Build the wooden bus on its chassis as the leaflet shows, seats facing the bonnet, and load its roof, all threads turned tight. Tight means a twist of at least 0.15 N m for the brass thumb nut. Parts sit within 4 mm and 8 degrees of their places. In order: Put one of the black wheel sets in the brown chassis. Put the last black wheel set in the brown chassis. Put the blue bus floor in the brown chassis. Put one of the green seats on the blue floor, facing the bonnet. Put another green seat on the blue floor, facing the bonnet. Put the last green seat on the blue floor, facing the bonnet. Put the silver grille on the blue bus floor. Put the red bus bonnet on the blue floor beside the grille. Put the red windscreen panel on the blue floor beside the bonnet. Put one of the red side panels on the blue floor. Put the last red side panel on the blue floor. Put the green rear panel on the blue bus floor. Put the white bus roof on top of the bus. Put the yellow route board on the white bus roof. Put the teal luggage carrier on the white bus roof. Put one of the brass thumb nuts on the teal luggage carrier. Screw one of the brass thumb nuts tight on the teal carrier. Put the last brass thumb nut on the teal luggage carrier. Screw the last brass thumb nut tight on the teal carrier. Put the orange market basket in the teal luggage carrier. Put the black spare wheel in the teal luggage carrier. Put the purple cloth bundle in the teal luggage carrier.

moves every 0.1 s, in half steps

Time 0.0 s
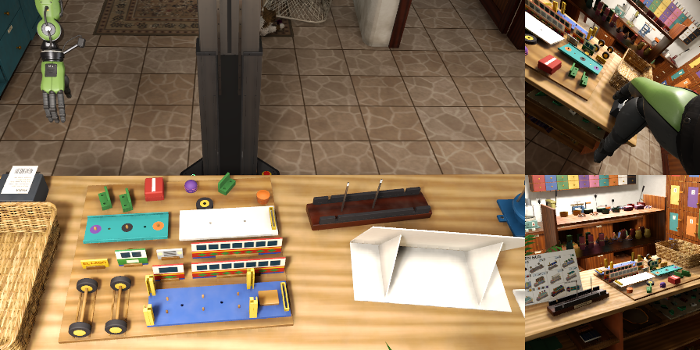C546 R362740552500600500507500400096t515488623i521606624m504606625r487607622e359635621

Rt500501500i500499500m500499500r500499500
R491504508500502500500t500509501i500491501m500491500r500491500
R474512517501508498500t500511501i500487501m500488500r500488500
R453524533501514498500t500515501i500486501m500488500r500488500
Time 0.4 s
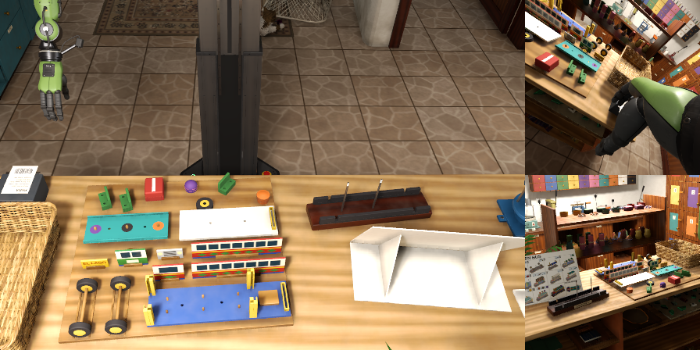C546 R359741554501600500503500400083t515497624i521594625m504597625r488597622e358636623

R431532548503520497500t500513500i500488500m500488500r500488500
R420536560504522498500t500512500i500489500m500488500r500488500
R419534565504524498500t500513500i500489500m500488500r500488500
R422530567504524498500t500512500i500488500m500488500r500488500
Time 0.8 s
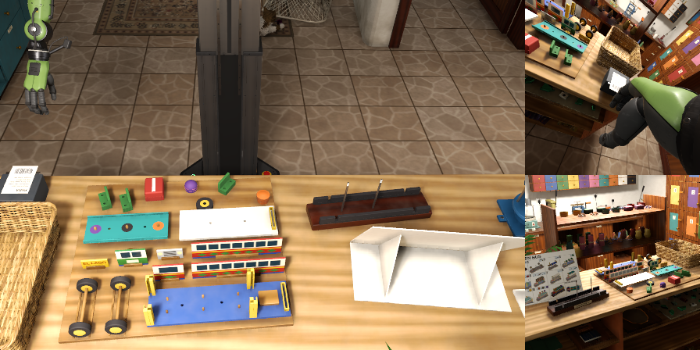C546 R342749566503600503487503401053t515513624i521580626m504582625r488582622e357642631

R422528570504526498500t500510500i500488500m500488500r500488500
R424524572503526500500t500509500i500494500m500489500r500490500
R424522574503526500500t500502500i500495500m500495500r500495500
R427518577503526500500t500503500m500497500r500497500
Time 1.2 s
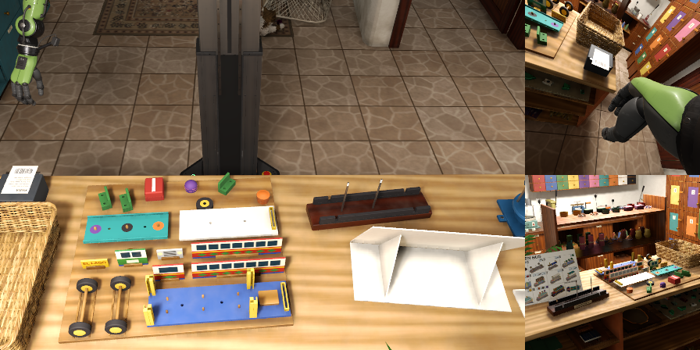C546 R326754582505600504469505405034t515522624i521571626m504571625r488571622e357648639

R430516580501526498500i500497499
R433512582501526498500t501511498i500493499m500496499
R436508585503526500500t500503499i500498499m500499499
R438506589503526500500t500499500i500502500m500501500
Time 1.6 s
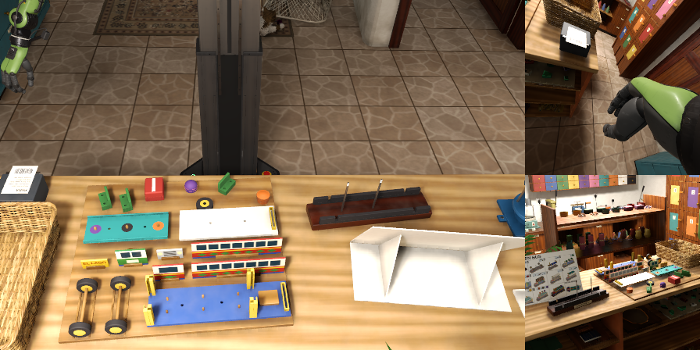C546 R311756599507600504451507413024t516528623i521566625m504568625r488570622e358653647

R442502590501528498500t499496501m500501501
R445498593501528498500
R448496596501528498500
R452492597503528497500
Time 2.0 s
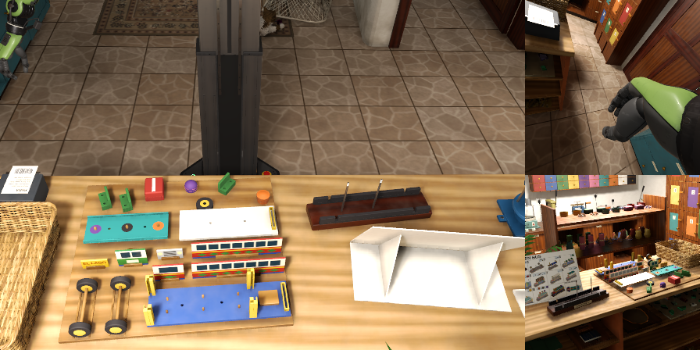C546 R301756617509600504437508423030t515524624i521569625m504569626r488570622e359657654

R457490598501530496500
R460486600501530496500
R466482603500530497500
R471478602501530496500
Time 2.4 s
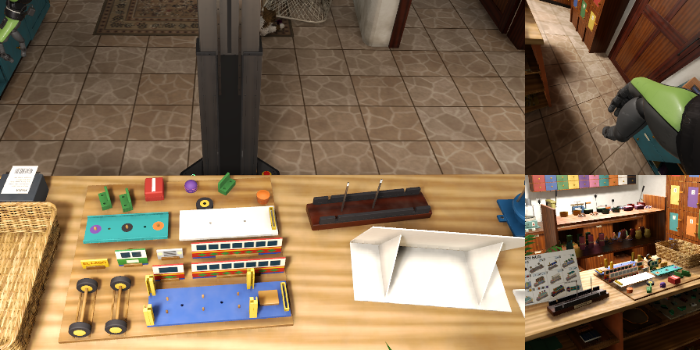C546 R292753638513599502422511439030t515524624i521569625m504569626r488570622e361659660

R478476603500532494500
R484472603498534493500
R491468604497534492500
R500464603496534489500
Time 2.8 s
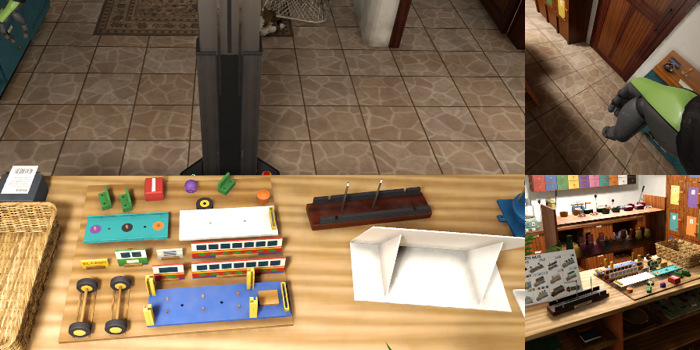C546 R288747662519598495409516462030t515524624i521569625m504569626r488570622e363661666

R508464603493536486500
R513466586493532486500
R514472566495524490500
R510482538498514493500
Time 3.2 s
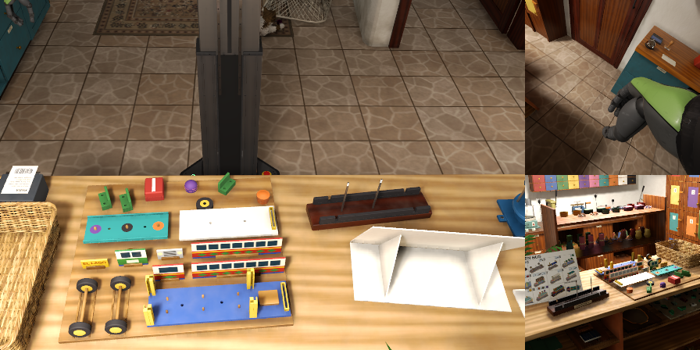C546 R290740678525596487405522479030t515524624i521569625m504569626r488570622e365663671

R504492514500508497500
hold
R501500498500500500500
hold
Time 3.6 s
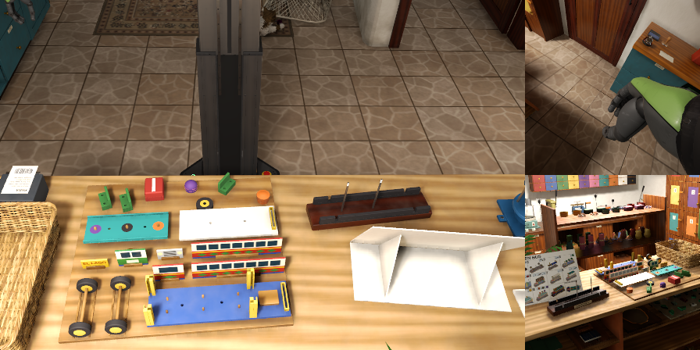C546 R291740679526595486404524482030t515524624i521569625m504569626r488570622e365662672

hold
B500500501
B500500504
B500500509
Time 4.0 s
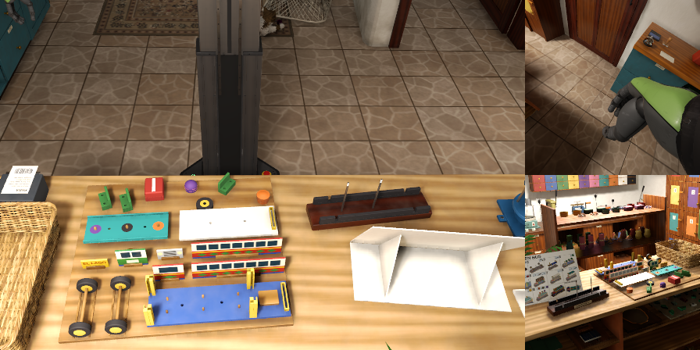C546 R291740678526595486405524482030t515524624i521569625m504569626r488570622e365662672

B500500515
B500500519
B500500523
R500500497 B500500527
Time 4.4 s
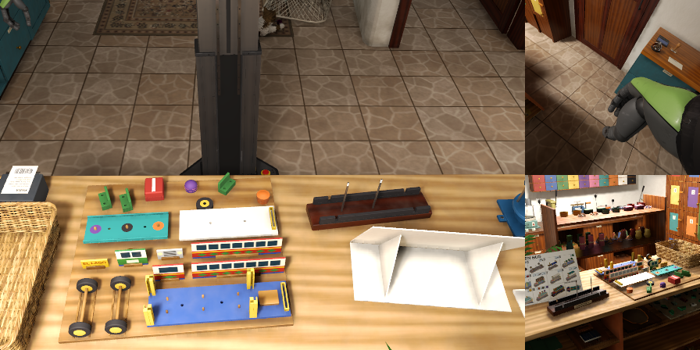C546 R290740667527595488406524476030t515524624i521569625m504569626r488570622e365662666

B500500532
B500500536
B500500541
R501498498 B500500545
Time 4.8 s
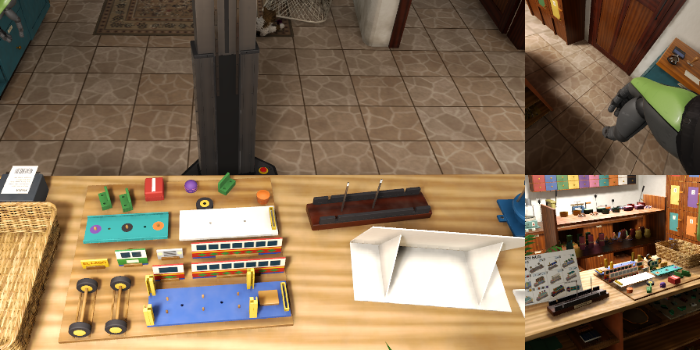C546 R291740645528596491409524466030t515524624i521569625m504569626r488570622e365662653

B500500548
B500500552
B500500556
R501500498 B500500560
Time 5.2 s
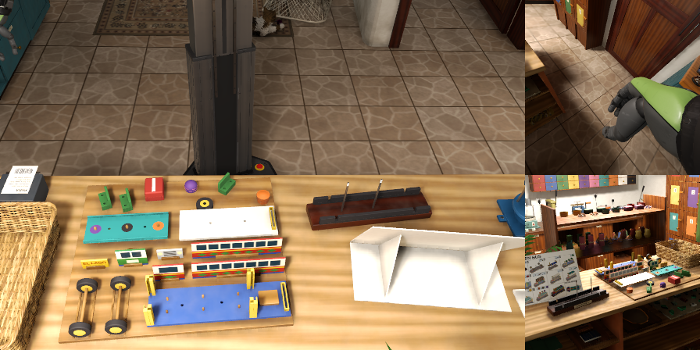C546 R296740615529595495416524452030t515524624i521569625m504569626r488570622e368662636

B500500563
B500500566
B500500569
B500500571
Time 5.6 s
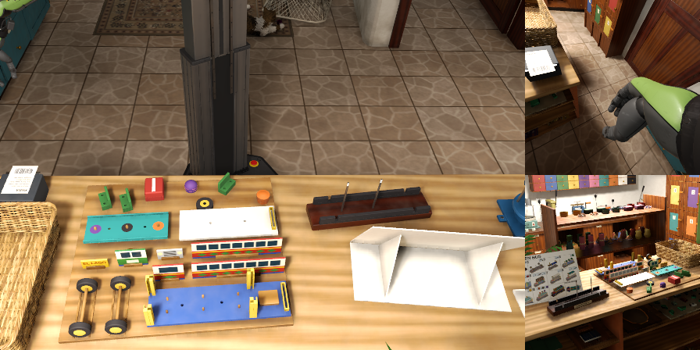C546 R307740584530595501425524438030t515524624i521569625m504569626r488570622e376662614

B500500574
R501498498 B500500577
R501498498500498500500 B500500580
B500500581
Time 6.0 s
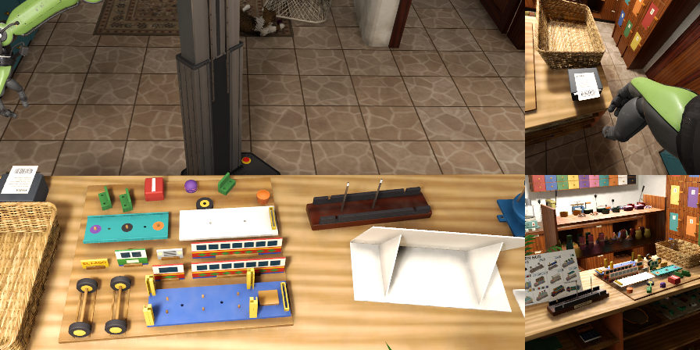C546 R333740542528596508444524421030t515524624i521569625m504569626r488570622e389662591

B500500583
B500500585
B500500587
B500500588
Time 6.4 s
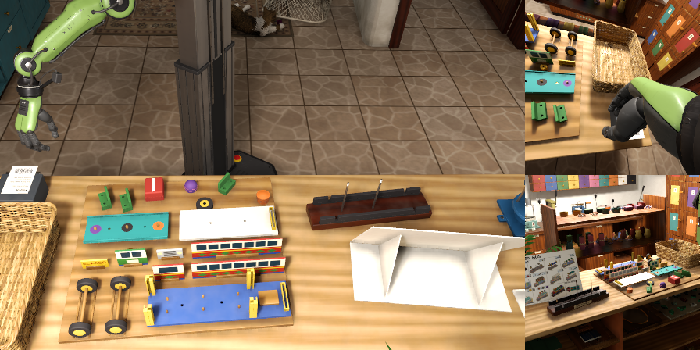C546 R368740508525596515465524409030t515524624i521569625m504569626r488570622e410662571

B500500589
B500500589
B500500590
R502500501 B500500590
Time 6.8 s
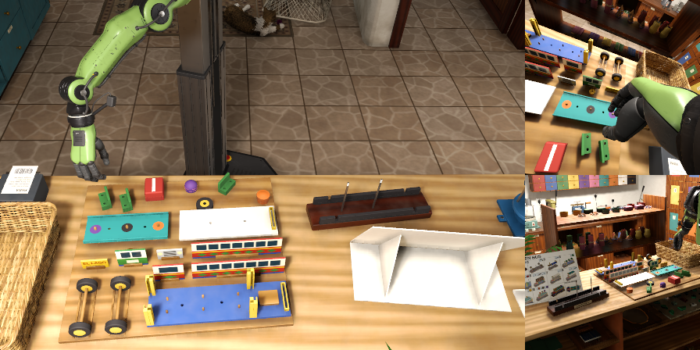C546 R412740484521596521490524403030t515524624i521569625m504569626r488570622e437662555

B500500590
B500500590
B500500590
B500500589
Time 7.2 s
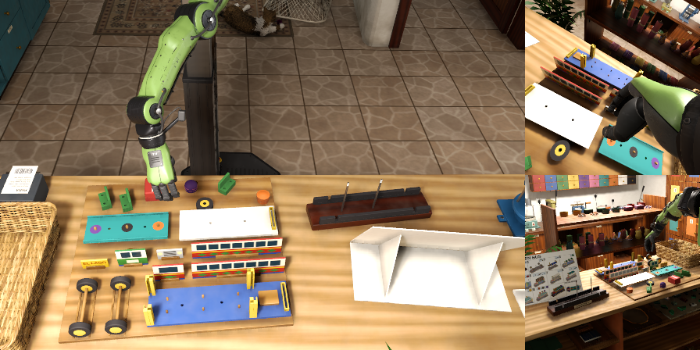C546 R455740473515595526513524404030t515524624i521569625m504569626r488570622e467662547

B500500588
B500500586
B500500585
B500500583
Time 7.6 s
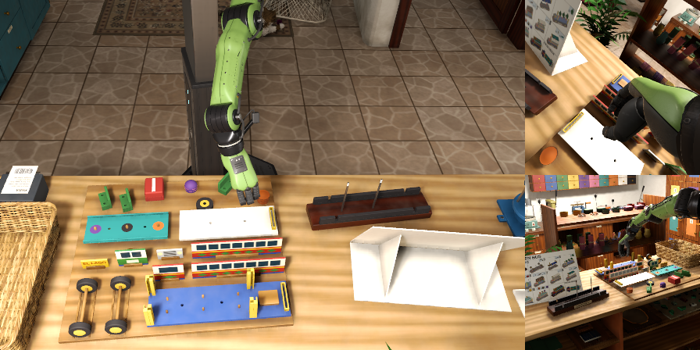C546 R510740473507595529539524411030t515524624i521569625m504569626r488570622e497662547

B500500581
B500500579
B500500577
B500500575
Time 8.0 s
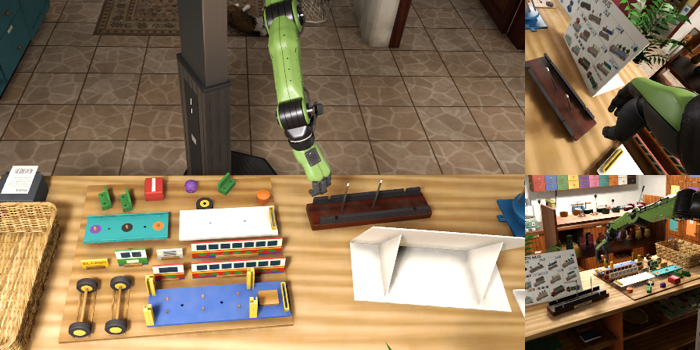C546 R553740484500595530559524423030t515524624i521569625m504569626r488570622e523662553

B500500572
R498498499 B500500568
B500500565
R497500500 B500500562
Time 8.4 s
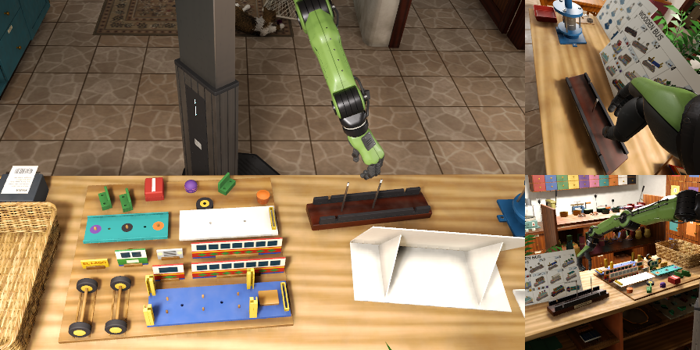C546 R584740500495596529571524434030t515524624i521569625m504569626r488570622e545662564

B500500559
B500500555
B500500551
B500500547
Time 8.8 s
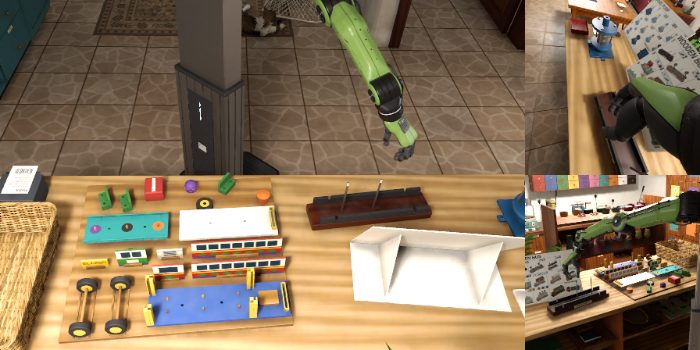C546 R612740521490596528582524448030t515524624i521569625m504569626r488570622e560662575

R498498499 B500500543
B500500539
B500500535
R498500499 B500500531
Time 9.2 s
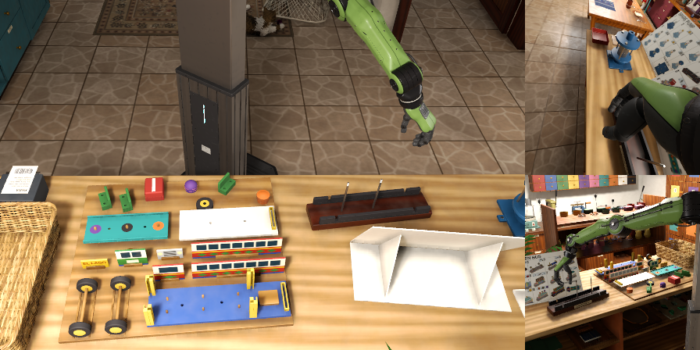C546 R627740536487596526588524458030t515524624i521569625m504569626r488570622e570662585

B500500526
B500500522
R498500499500502500500 B500500517
R497500497 B500500513
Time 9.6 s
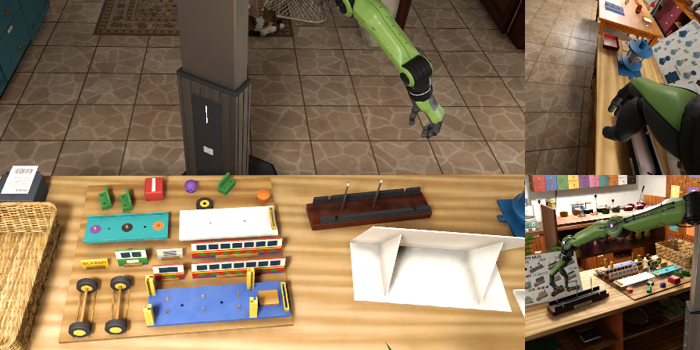C546 R634740545486596526590524463030t515524624i521569625m504569626r488570622e575662591

B500500508
hold
B497500496
B490500486
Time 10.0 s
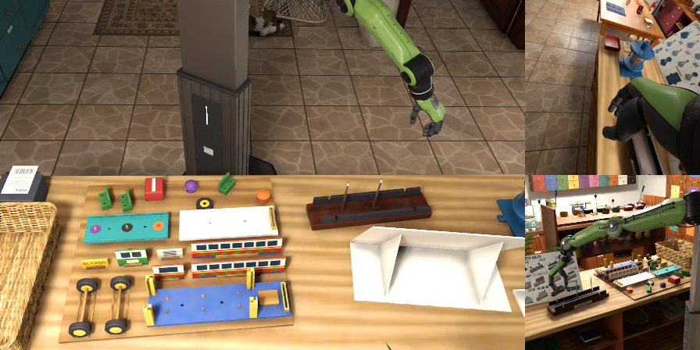C546 R635740546485596525590524463030t515524624i521569625m504569626r488570622e576662592

B482500474
B474501463
R492500491 B467501453
B461502445
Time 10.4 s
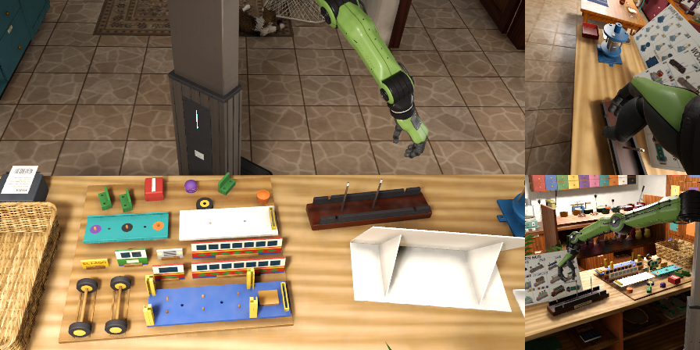C546 R613740518488596527585524453030t515524624i521569625m504569626r488570622e563662574

B456503437
B451503430
R496498499 B447504427
B444504422
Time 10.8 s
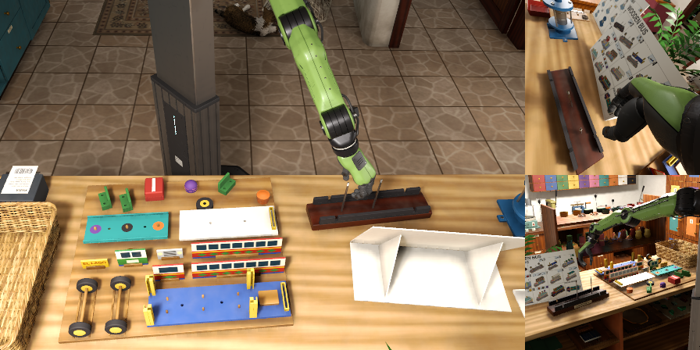C546 R568740476494596529573524436030t515524624i521569625m504569626r488570622e532662543

B442504420
R496498502 B441504420
B442504419
B444504421
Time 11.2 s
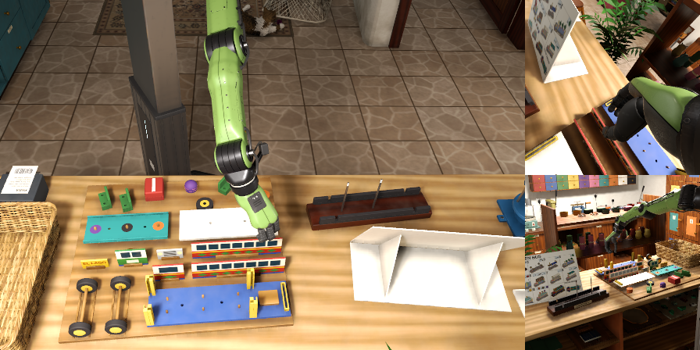C546 R506740441502595530556524420030t515524624i521569625m504569626r488570622e488662515

B447504425
B450504431
B455503437
R503498503 B460503446
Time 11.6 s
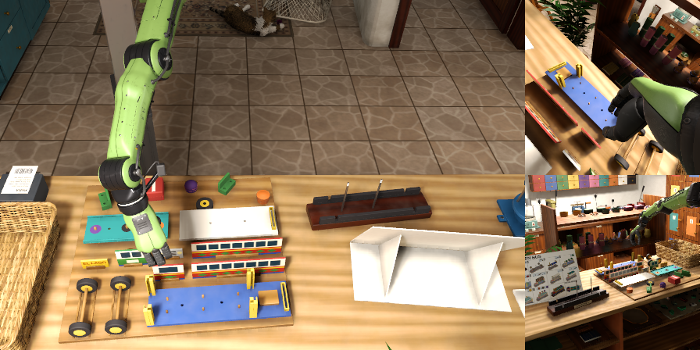C546 R455740424507595529540524412030t515524624i521569625m504569626r488570622e444663499

B467502454
R506498502 B473502464
R509498502 B481501475
B488501486
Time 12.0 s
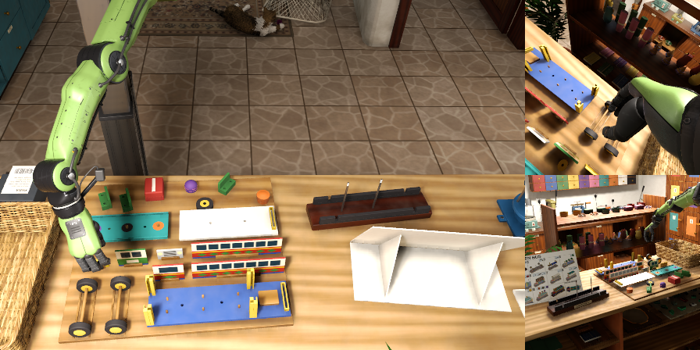C546 R420740419511595528530524408030t515524624i521569625m504569626r488570622e420663494

R510498501
hold
hold
hold
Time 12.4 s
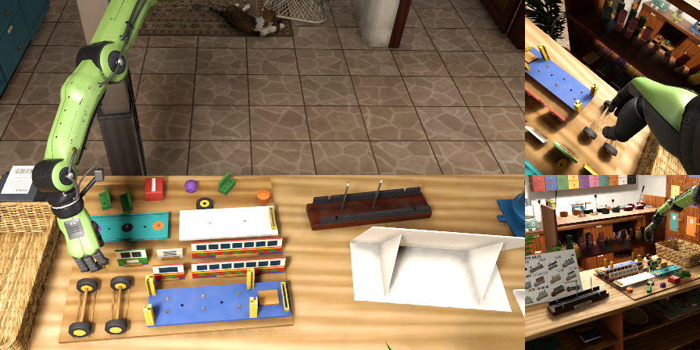C546 R421739419510596528529524407030t515524624i521569625m504569626r488570622e418662494

hold
hold
hold
R502500501
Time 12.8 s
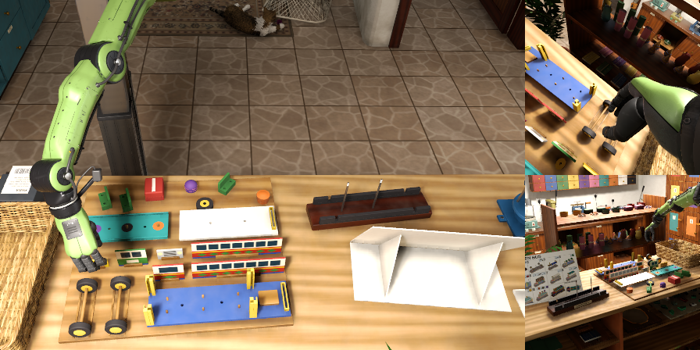C546 R419740419510596528529524407030t515524624i521569625m504569626r488570622e418662494

hold
hold
R492510501499502502500 B500500500
R483524501495504503500
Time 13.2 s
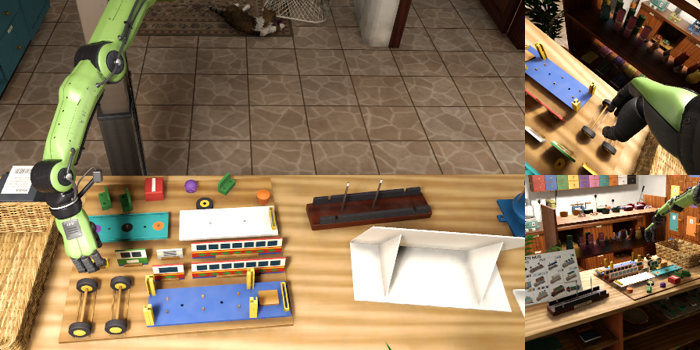C546 R419741419510596527528523407030t515524624i521569625m504569626r488570622e417662494

R472540505492508506500
R465552507488510508500
R458556508486510509500
R457556513488510511500
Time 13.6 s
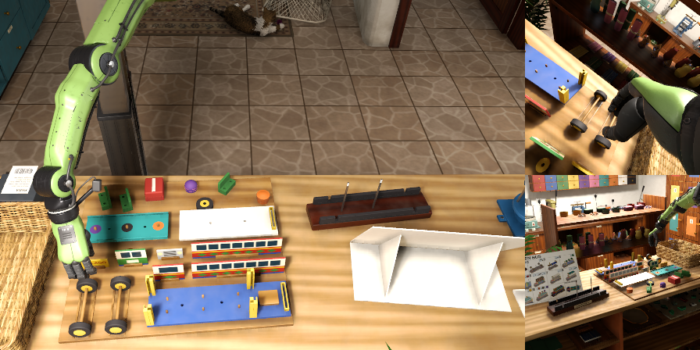C546 R411752420506598518520516403030t515524624i521569625m504569626r488570622e413664496

R457554516487512512500
R460550518487512512500
R469538518491510511500
R477526514493506508500
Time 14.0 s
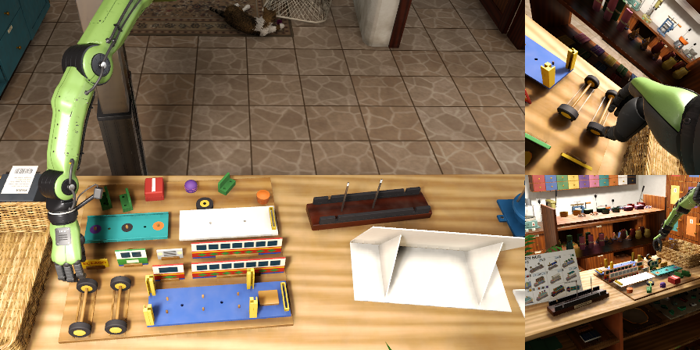C546 R403761423499600510512510401030t515524624i521569625m504569626r488570622e408666498

R488514508
hold
hold
R500498500
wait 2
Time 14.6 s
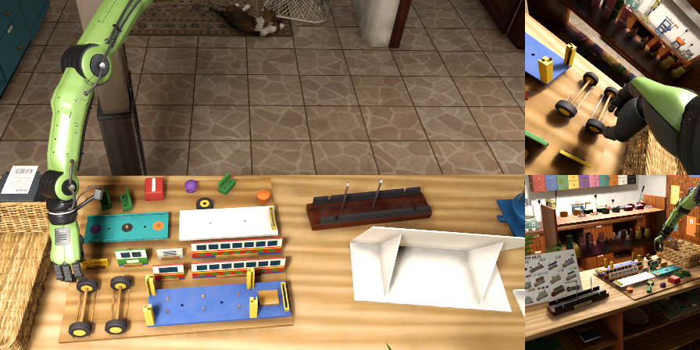C546 R402763424498600509511509401030t515524624i521569625m504569626r488570622e408667499

R500504500
R500516500e500516500
R500530500e500530500
R500534500e500534500
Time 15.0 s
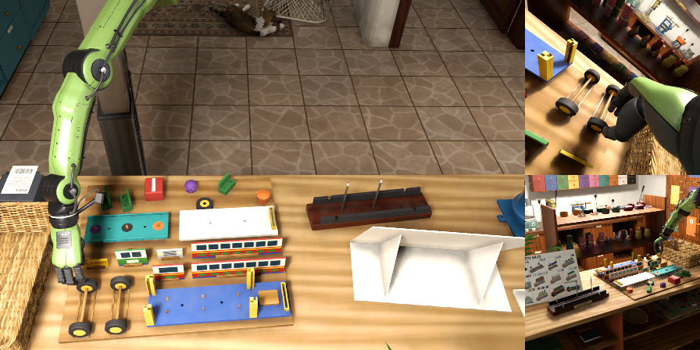C546 R402766424498600509511509401030t515524624i521569625m504569626r488570622e408670499

R500524500e500524500
hold
hold
hold
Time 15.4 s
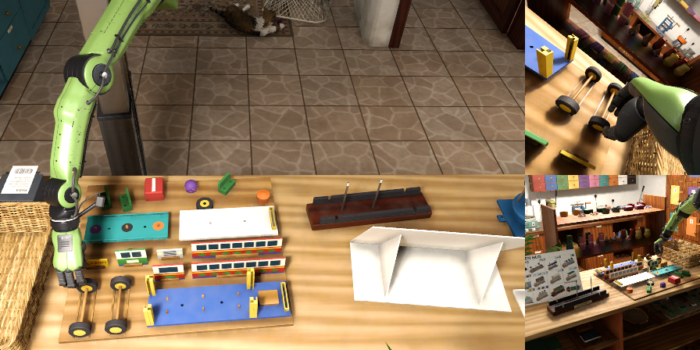C546 R402769424498600509511509401030t515524624i521569625m504569626r488570622e408673499

hold
hold
R501520498494502498500
R501540498487502497500
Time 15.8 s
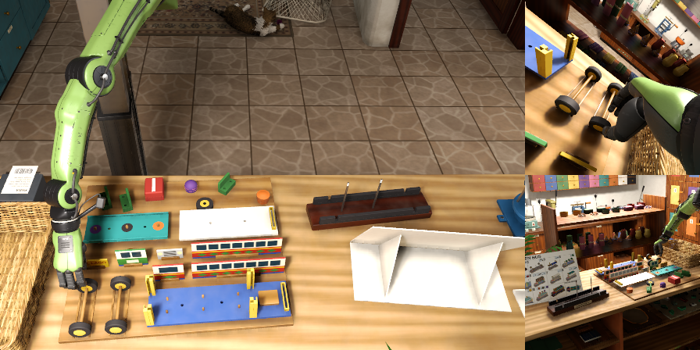C546 R402772423500600506511506401030t515524624i521569625m504569626r488570622e408675499

R503546503487502499500
R502536504489502501500
R500520503
R500508503
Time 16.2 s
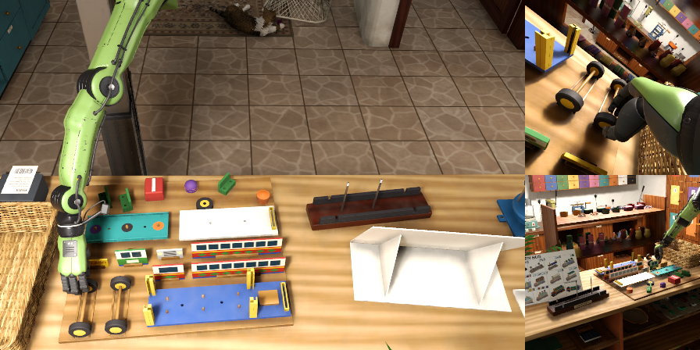C546 R402778424500600500510500400030t515524624i521569625m504569626r488570622e411686504

R500500500
Rt500505500i500497501m500495500r500495500
Rm500494500
Rt500505500i500496500m500494499r500495500
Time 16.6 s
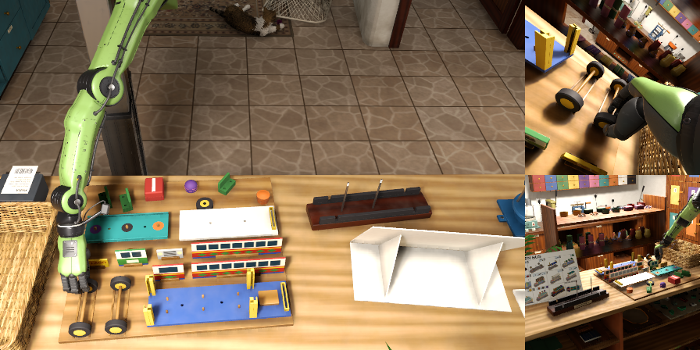C546 R402778424500600500510500400024t515528624i521568626m504565626r488566622e411686504

Rt500504500i500493500m500494500r500495500
Rt500504500m500495500r500495500
Rt500504500i500494500m500495500r500495500
Rt500502500i500493500m500499500r500494500
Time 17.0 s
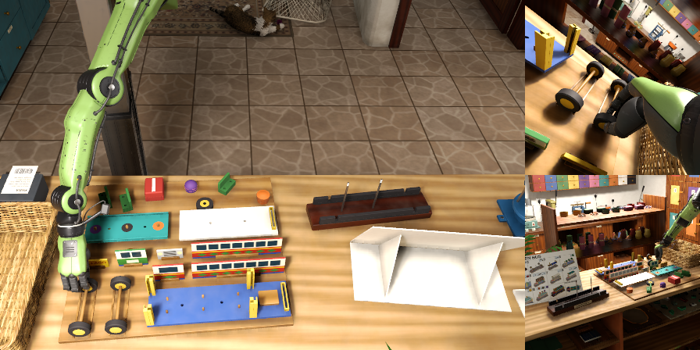C546 R402778424500600500510500400014t515531625i521560626m504560626r488560622e411686504

Rt500499500i500493500r500495500
Rt500506499i500497499m500497499r500494500
Rt501515496i499494497m500495498
Rt502523492i499491495m500493497
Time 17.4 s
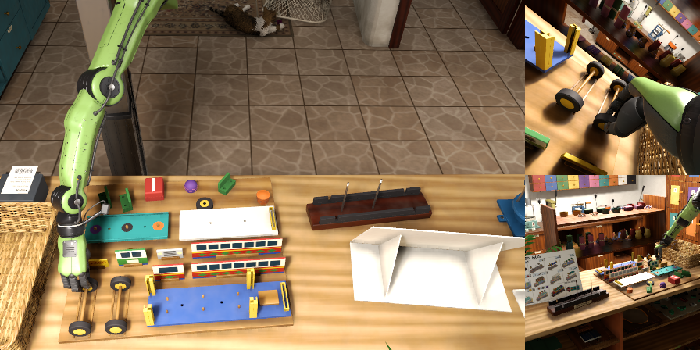C546 R402778424500600500510500400012t515532625i521559626m504559626r488553622e411686504

Ri499489495
Rt502521493i500487496m501492497r500499500
Ri500487496
hold
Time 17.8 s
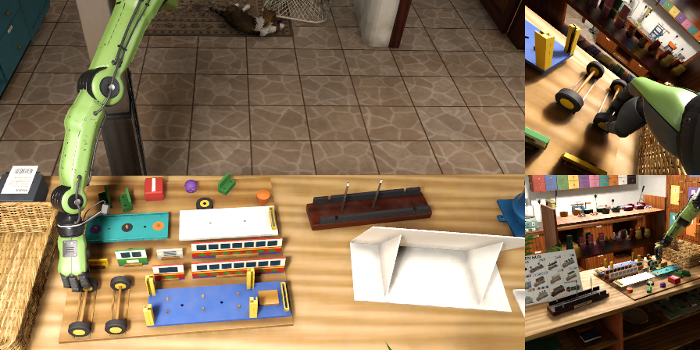C546 R402778424500600500510500400011t515533624i522559626m504559626r488552622e411686504

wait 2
R502490501e500490500
R502474501e500474500
R500462500e500462500
R499460502e500462500
